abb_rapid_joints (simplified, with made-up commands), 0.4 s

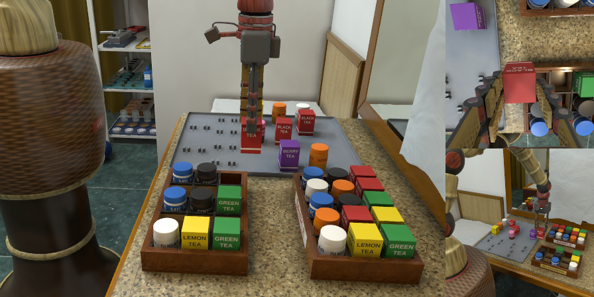R joints 15 22 34 83 1 40 -21, 613 -148 166, 1 1 -100, 11 -99 -1, 41. Torso joints 266. Base. Camera 658 -889 459, -12 89 -44, 99 15 2
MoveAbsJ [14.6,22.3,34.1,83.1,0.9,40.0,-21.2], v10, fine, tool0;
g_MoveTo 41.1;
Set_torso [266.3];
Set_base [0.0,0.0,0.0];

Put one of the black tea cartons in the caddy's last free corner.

MoveAbsJ [19.3,20.9,35.3,85.5,0.5,38.4,-25.5], v150, fine, tool0;
g_MoveTo 39.5;
Set_base [-0.1,0.1,0.0];
